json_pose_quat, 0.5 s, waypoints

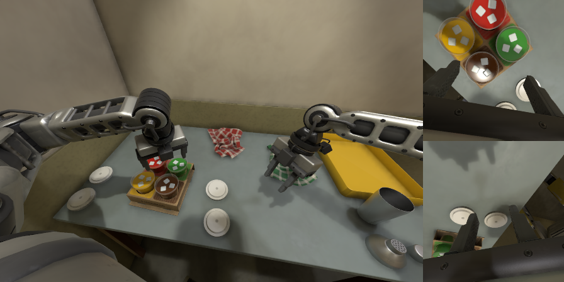R 422 -45 157, -23 20 -95, -66 -75 1, 48. L 339 278 192, 16 22 -96, 77 -64 -2, 100. Base. Camera 117 33 531, 69 29 -66, 39 -92 0
{"right": {"position": [0.422, -0.045, 0.157], "rotation": [0.053, -0.923, 0.352, 0.146], "gripper": 0.048}, "left": {"position": [0.339, 0.278, 0.192], "rotation": [0.066, -0.897, -0.420, -0.120], "gripper": 0.100}, "base": [0.000, 0.000, 0.000]}

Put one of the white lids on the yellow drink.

{"right": {"rotation": [0.053, -0.923, 0.352, 0.147]}, "left": {"position": [0.412, 0.136, 0.058], "rotation": [0.003, -0.936, -0.352, -0.003], "gripper": 0.101}}
